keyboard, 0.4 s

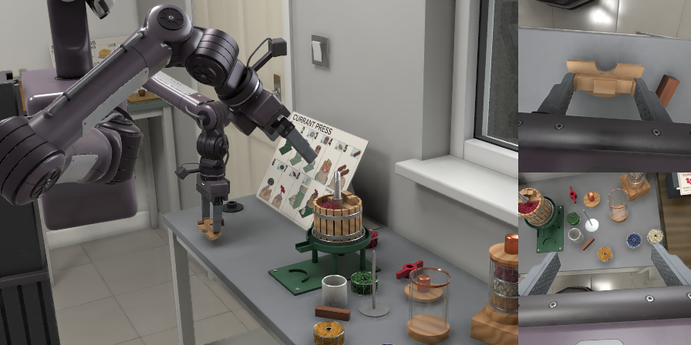R 34 333 1129, 54 77 35, 46 7 -88, 110. L -162 715 1729, -9 100 -5, -42 1 91, 69. Base. Camera 769, -2 32 95, 100 5 0

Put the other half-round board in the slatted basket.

L> d25 r47 s37 e25 x12
